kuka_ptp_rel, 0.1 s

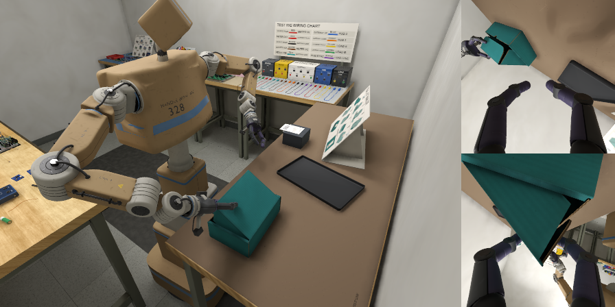R joints 65 68 -86 100 -30 26 -60, 408 -233 132, 23 80 -55, -95 6 -31, 52, tips 0 -34 145, 0 34 146. L joints 64 69 -122 130 26 -13 5, 352 169 128, 60 -70 -39, 37 67 -64, 26, tips 0 21 146, 0 -21 147. Torso joints 571. Base. Camera 734 -724 719, -43 71 -55, 87 49 -5

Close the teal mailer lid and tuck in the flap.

R: PTP_REL {A1 -2.28, A2 0.66, A3 -0.39, A4 1.29, A5 3.53, A6 -2.23, A7 -2.80}
R: GRIP(32.1)
R: SET_thumb({thumb_x 0.0, thumb_y 2.0, thumb_z -1.0})
R: SET_index({index_x 0.0, index_y -3.3, index_z -1.1})
L: PTP_REL {A1 0.34, A2 3.30, A3 0.18, A4 -1.60, A5 -1.56, A6 5.03, A7 4.32}
L: GRIP(25.4)
